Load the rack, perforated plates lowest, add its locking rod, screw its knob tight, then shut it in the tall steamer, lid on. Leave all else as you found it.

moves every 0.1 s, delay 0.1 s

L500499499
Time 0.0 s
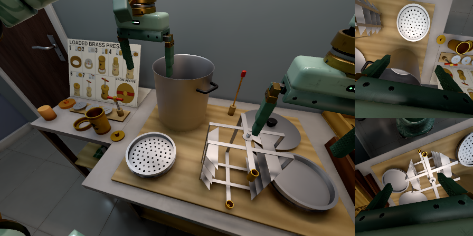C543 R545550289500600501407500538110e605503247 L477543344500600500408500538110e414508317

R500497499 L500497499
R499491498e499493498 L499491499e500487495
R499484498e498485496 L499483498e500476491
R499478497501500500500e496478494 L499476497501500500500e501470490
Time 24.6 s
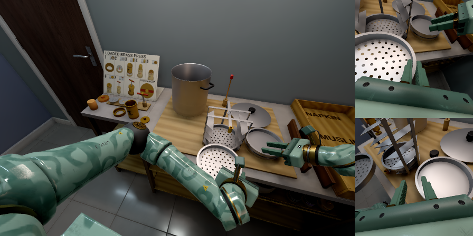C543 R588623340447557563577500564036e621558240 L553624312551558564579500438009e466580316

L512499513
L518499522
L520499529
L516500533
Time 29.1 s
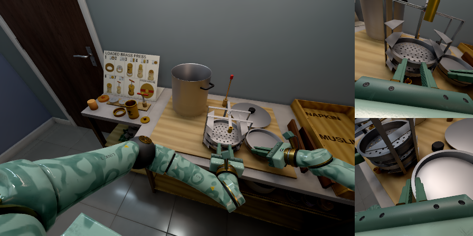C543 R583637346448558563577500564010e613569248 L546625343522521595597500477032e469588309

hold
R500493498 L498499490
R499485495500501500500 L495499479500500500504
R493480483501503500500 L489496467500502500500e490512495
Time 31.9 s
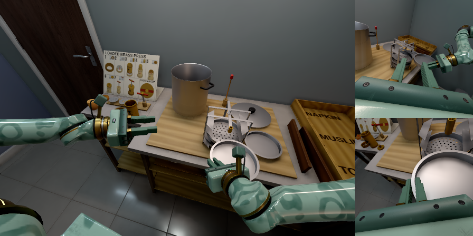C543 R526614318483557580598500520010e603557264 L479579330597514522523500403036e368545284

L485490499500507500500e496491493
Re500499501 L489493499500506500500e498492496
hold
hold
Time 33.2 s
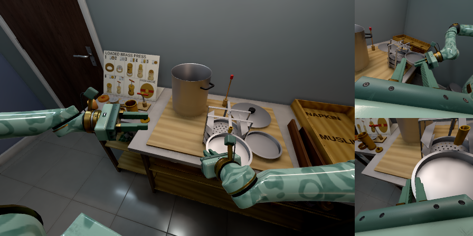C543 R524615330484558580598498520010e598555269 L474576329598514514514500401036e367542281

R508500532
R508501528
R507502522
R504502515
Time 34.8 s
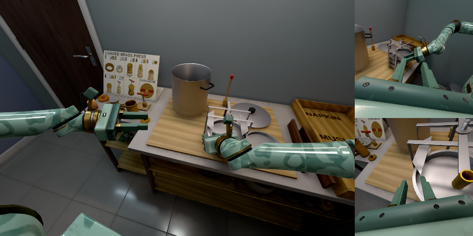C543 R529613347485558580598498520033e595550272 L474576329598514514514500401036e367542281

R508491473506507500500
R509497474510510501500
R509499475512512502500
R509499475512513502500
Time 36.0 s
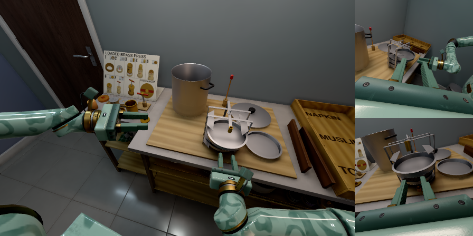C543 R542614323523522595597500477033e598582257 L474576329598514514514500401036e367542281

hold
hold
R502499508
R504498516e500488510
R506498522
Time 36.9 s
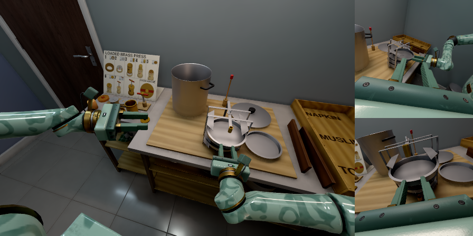C543 R544614335523521595597500477033e597576262 L474575329598514514514500401036e367542281

R505500519
R502499510
hold
R500500500
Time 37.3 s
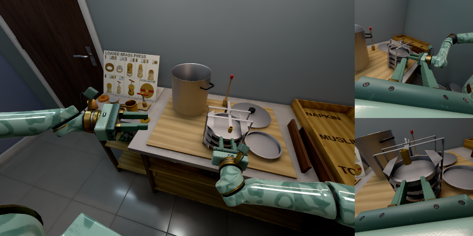C543 R546614343522521595597500478033e596573264 L474575329598514514514500401036e367542281

hold
R500500498
R498499490
R497499479500500500504e504504494
R499502468498498500500
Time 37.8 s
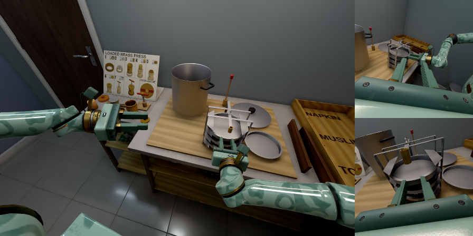C543 R546614341522521595597500478033e596574264 L474576329598514514514500401036e367542281

R504505466496494500500
R518509484493490500500
R531512506491487500500
R537513517489485499500
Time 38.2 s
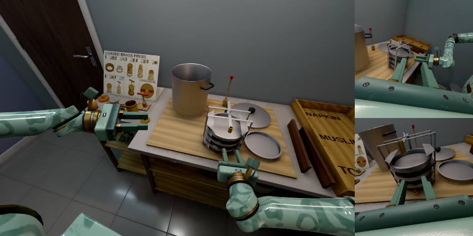C543 R549616330514527595599499486037e604571259 L474576330598514514514500401036e367542281

R539513519488484499500e525461486
R538513517489484500500e522476480
R538513517489484500500e516481484
R538513517488484499500
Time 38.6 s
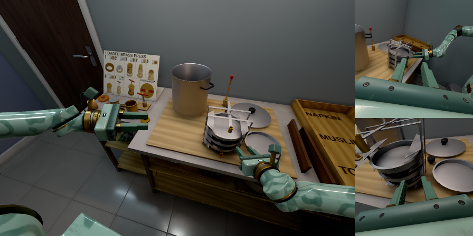C543 R565622338493542591600497509037e615555252 L474576329598514514514500401036e367542281

R535512515489485500500
R528509511491489500500
R520507506493493500500
R509503503496496500500
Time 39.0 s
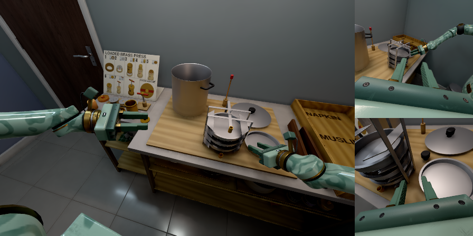C543 R580627345475555580595499530037e618551249 L474575329598514514514500401036e367542281

R502501501
R499500500
hold
hold
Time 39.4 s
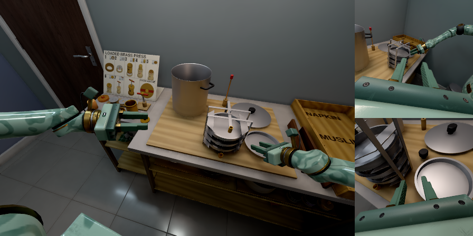C543 R583628346472558577594500534037e618552249 L474575329598514514514500401036e367542281

hold
R498508505
R496517510
R496522512
R496523511
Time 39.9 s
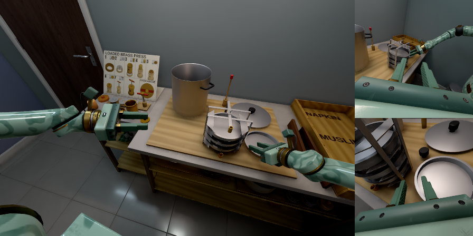C543 R582632348472558577594500534037e616556251 L474575329598514514514500401036e367542281

R497521508
R498516505
R499509502
R499503501500500500464
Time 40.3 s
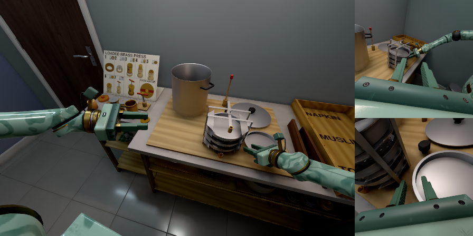C543 R581641352472558577594501534037e611566253 L474575329598514514514500401036e367542281

R500501500
R500501500
hold
hold
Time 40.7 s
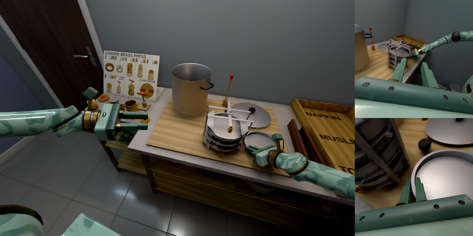C543 R580642353472558577594501534009e610568253 L474575329598514514514500401036e367542281

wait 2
R501492498
R500483495
R496476483501501499500
R489475469501501499500
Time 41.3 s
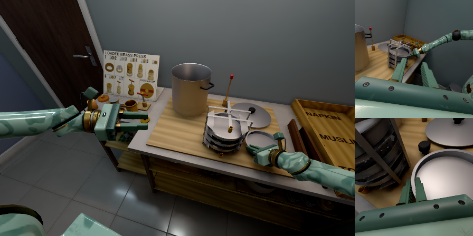C543 R580639351472558577594501534009e612563253 L474575329598514514514500401036e367542281

R487475460500502500500
R485475456500502501500
R483475456500502500500e516480476
R481475457500502500500e516489472
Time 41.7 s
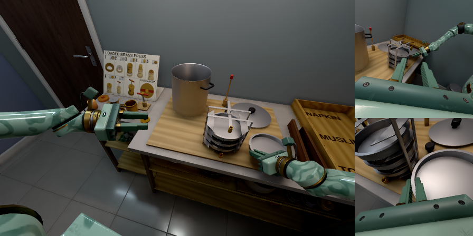C543 R576628336475557578595500530009e619547248 L474575329598514514514500401036e367542281

R476475461e512497475
R469475466501501500500e509504480
R462476474501502500500e503511492
R457479482500503500500e495511510
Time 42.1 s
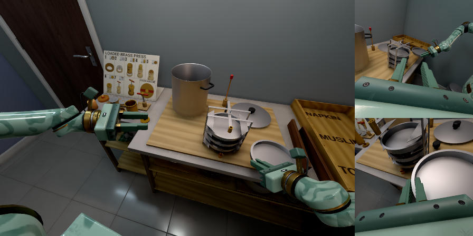C543 R565618318478558579596500527009e624545237 L474575329598514514514500401036e367542281

R453482490500502500500
R451483496500502500500
R451485499500502500500
R453486499501502500500
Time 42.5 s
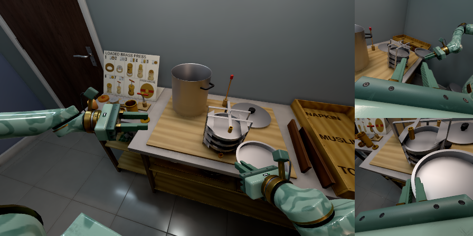C543 R546610313481558579597500523009e619550247 L474576329598514514514500401036e367542281

R463488499
R475491500500501499500
R488496500
R497499500501500500500
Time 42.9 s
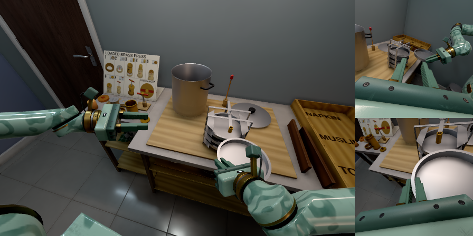C543 R529605313483558580598500521009e608553261 L474576329598514514514500401036e367542281

hold
R501499499
R499499500500500499500
R497501507500500498500
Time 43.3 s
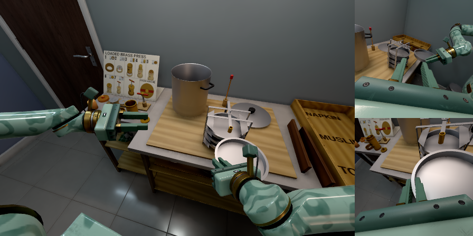C543 R528605313483557580598501521009e607554262 L474576329598514514514500401036e367542281

R495503515500500498500
R493502523
R493499529
R495497531500499499500
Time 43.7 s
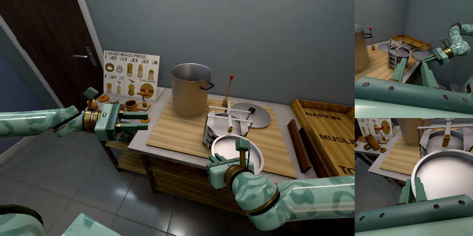C543 R526606319484558580598499520009e604553265 L474576329598514514514500401036e367542281

R497497532
R502498534e491489509
R505498535e493490507
R507499532e494493505
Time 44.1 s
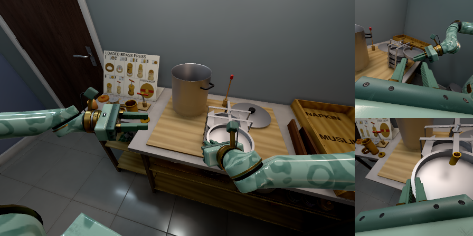C543 R525605334483558580598499521009e600549269 L474575329598514514514500401036e367542281

R507500528e495495504
R506501522e495497504
R505501516
R503501509
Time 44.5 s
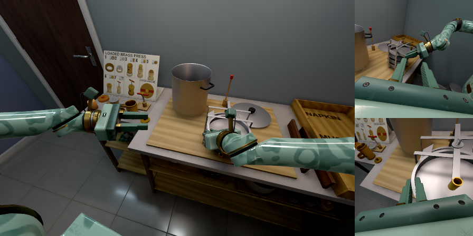C543 R528606346483558580598499521009e597547271 L474576329598514514514500401036e367542281

hold
hold
R501502502
R502503505499500500515
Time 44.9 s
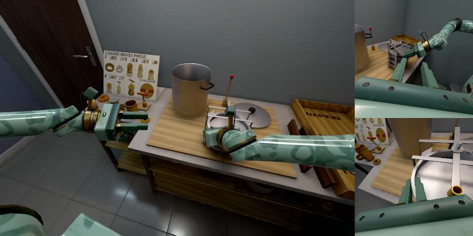C543 R528606349484558580598498521009e597547272 L474575329598514514514500401036e367542281

hold
R501501500
R502496493
R504491486500501500508
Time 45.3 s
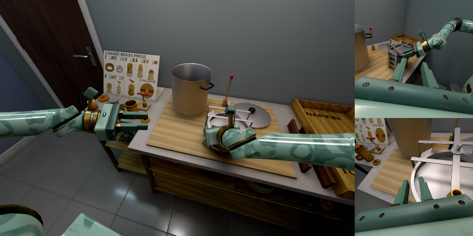C543 R529606350483558580598498521024e596547272 L474575329598514514514500401036e367542281

R505486478501501500500
R506485473502503501500
R507490474506507501500
R508497475510510501500
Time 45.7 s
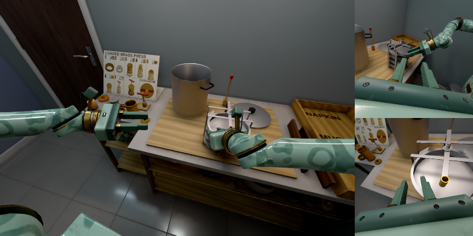C543 R531601341485557581598499519032e601545268 L474575329598514514514500401036e367542281

R509499476512512501500
R509499476512512501500
R510499476512513501500
R510501477513513501500
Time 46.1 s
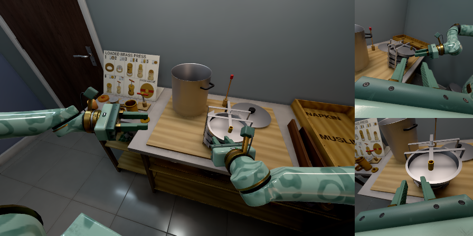C543 R535600331498543590600498503032e604557265 L474575329598514514514500401036e367542281

R512506485513513500500
R514511493511512499500
R512511497508509499500
R508508498506507499500
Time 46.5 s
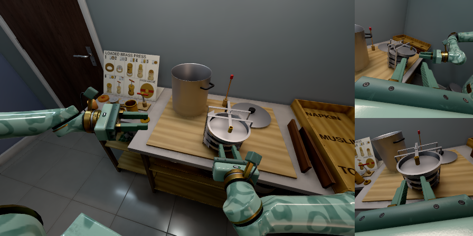C543 R540602324516526595599500484032e601572260 L474575329598514514514500401036e367542281

R504504499
hold
hold
hold
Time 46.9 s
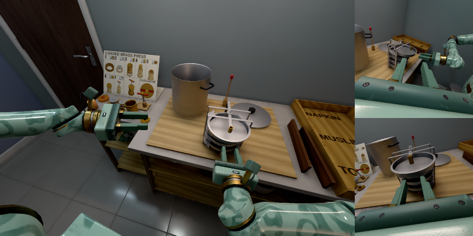C543 R542605324522521595598500478032e600577259 L474575329598514514514500401036e367542281

R501498508
R503497516e498489509
R504497521e498486510
R505499524e498487509
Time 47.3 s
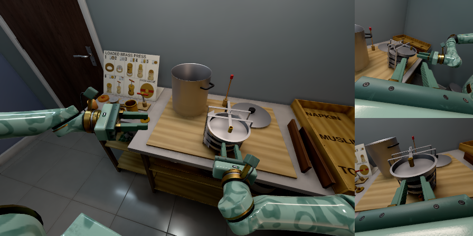C543 R543604328522521595597500478032e600574260 L474575329598514514514500401036e367542281

R506500524e497487509
R506500524e497488509
R505500522500500500500e497490507
R504500518e497492506
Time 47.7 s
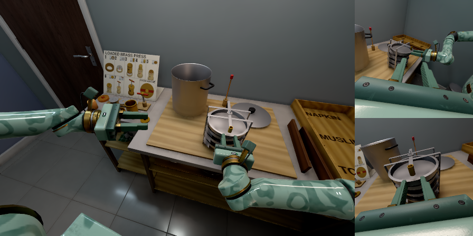C543 R545604339522521595597500478032e599569264 L474575329598514514514500401036e367542281

R503499510
hold
hold
hold
R498500491
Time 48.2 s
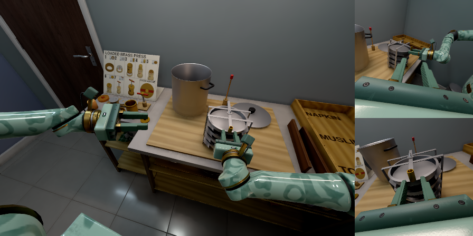C543 R546604343522521595597500478032e598567266 L474575329598514514514500401036e367542281

R496499481
R496495468
R499488463501499500500
R511476479501498500500e520488487
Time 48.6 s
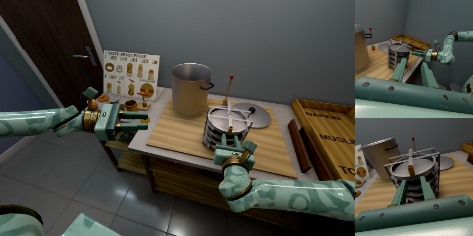C543 R545603335522521595598500478032e600570263 L474575329598514514514500401036e367542281

R523465499502497500500e526466490
R528462513502496500500
R528463520501494499514
R524468528501491499500
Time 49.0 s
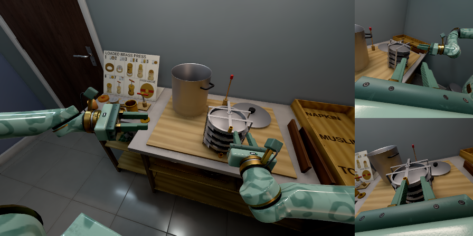C543 R553590332517519597598501482032e610559258 L474576329598514514514500401036e367542281

R520475537501489500500
R514486544501487500500e503471498
R508494547501485500500e497480505
R505499548500485500500
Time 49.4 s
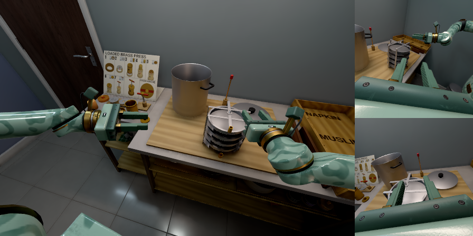C543 R562580348502517598600500498046e615543254 L474576329598514514514500401036e367542281

R503502546499485500500
R502502536500488500500
R501502524500492500500
R500501512
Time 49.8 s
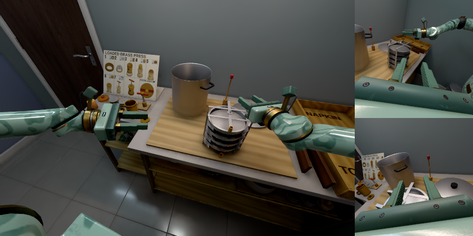C543 R563579367482517597598500519046e612541258 L474575329598514514514500401036e367541280

R499500503500499500500
hold
hold
hold
B502500500
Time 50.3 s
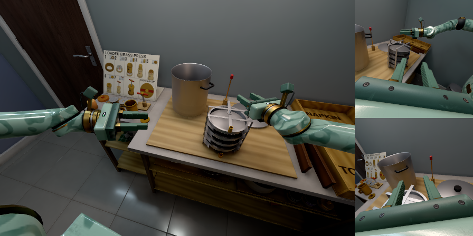C543 R563580370478517596598500522046e611542260 L474575329598514514514500401036e367541281

R500500500 B505501500
B508501500
B511502500
B515502500
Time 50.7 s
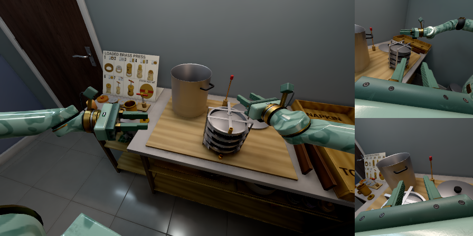C543 R563580370478517596598500522046e610542259 L474575329598514514514500401036e367542280

B517502500
B520503500
B522504499
B525504499
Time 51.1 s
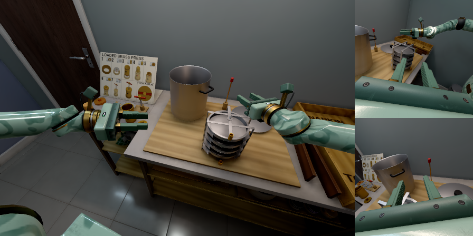C543 R563580370478517596598500522046e610542259 L474575329598514514514500401036e366542280

B526503500
B527503500
B528504500
B529505499
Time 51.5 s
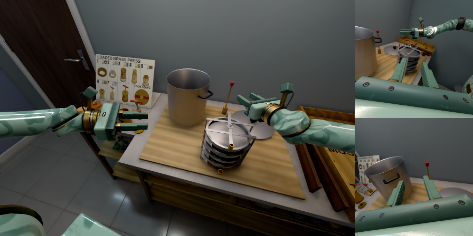C543 R563580370478517596598500522046e610542258 L474575329598514514514500401036e366542279

B529505499
B529504500
B528504500
B526504500
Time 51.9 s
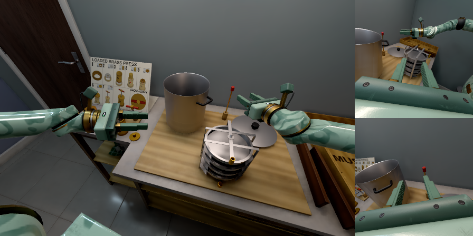C543 R563580370478518596598500522046e610542258 L474575329598514514514500401036e366541279

B525503500
B523503500
B521503499
B518503499
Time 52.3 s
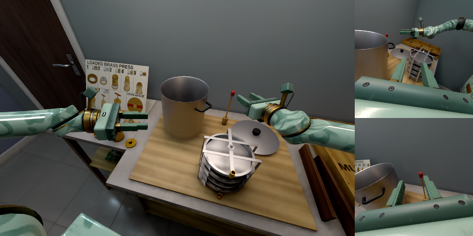C543 R563580370478517596598500522046e610542259 L474575329598514514514500401036e366541279

B516502500
B513502500
B509501500
B506501500
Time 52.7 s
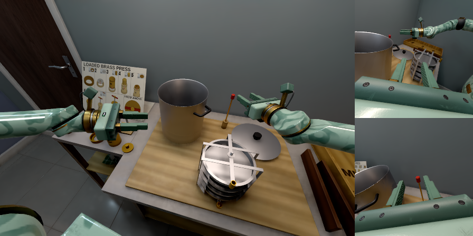C543 R563580370478518596598500522046e610542259 L474575329598514514514500401036e366541280

hold
hold
hold
hold
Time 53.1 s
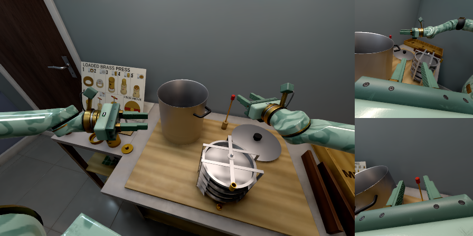C543 R563580370478517596598500522046e611542260 L474575329598514514514500401036e367542281

hold
R499505506
R498511514
R496519524
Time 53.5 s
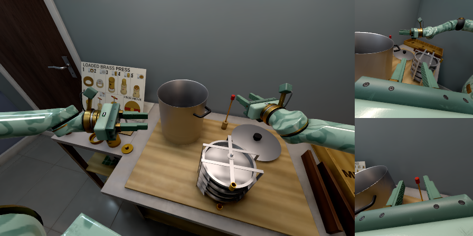C543 R563581372478517596598500522046e610543261 L474575329598514514514500401036e367542281

R496524531
R495522532
R495516528
R496510522
